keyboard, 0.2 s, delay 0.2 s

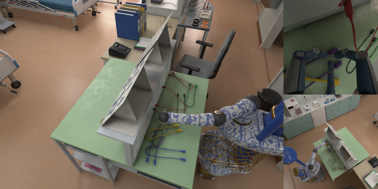R 171 1155 772, 13 83 54, 94 -28 21, 22, tips 0 -19 133, 16 9 133, -17 10 133. Base. Camera 1185, 0 75 66, 100 0 0

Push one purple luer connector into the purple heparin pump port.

> d2 f3 w2
